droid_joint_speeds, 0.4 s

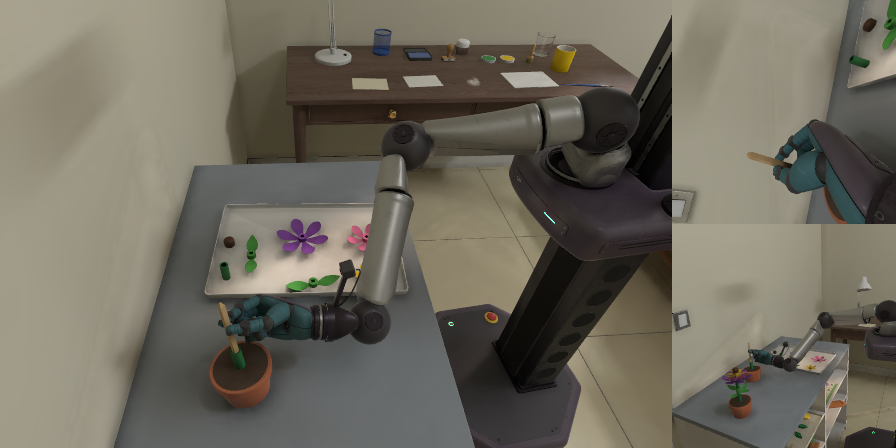R joints 16 104 63 76 -24 -76 56, 751 186 959, 81 48 33, 57 -79 -25, 0, tips 16 37 124, 20 54 126, 6 45 63, -11 43 56, -22 42 51. Torso joints 746. Base. Camera 672 592 1533, -15 -72 -68, -98 19 2

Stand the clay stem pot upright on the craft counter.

[-0.11, 0.00, -0.13, -0.04, -0.12, -0.17, -0.15, 1.00, 0.004, -0.002, 0.000, 0.000, 0.000, 0.000, 0.000, 0.000, 0.000, 0.000, 0.000, 0.000, 0.000, 0.000, 0.000, 0.000, 0.000, 0.000, 0.000]
